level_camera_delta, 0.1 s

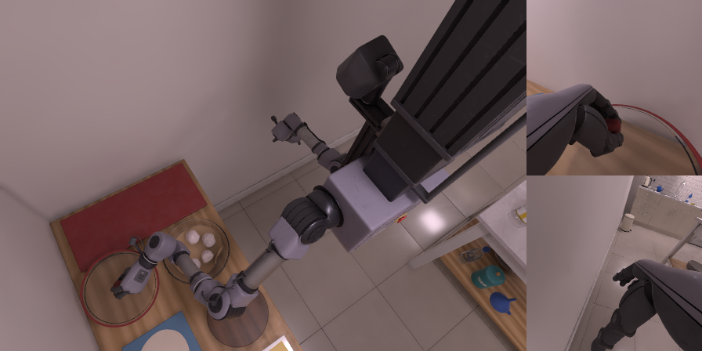R 229 1418 974, -22 95 23, 90 11 42, 96, tips 15 -12 123, 26 105 124, 5 106 125, -16 106 122, -40 102 103. L -402 1268 220, -68 72 -12, 10 26 96, 11, tips 13 -31 123, 21 -57 125, 5 -58 125, -12 -43 56, -28 -40 51. Base. Camera 2242, 7 88 47, 100 -8 0

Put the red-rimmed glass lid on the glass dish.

R499500500t500500500 L499498500500500500489t503487496i499507498m500507497r500500500l500501500 B500500500
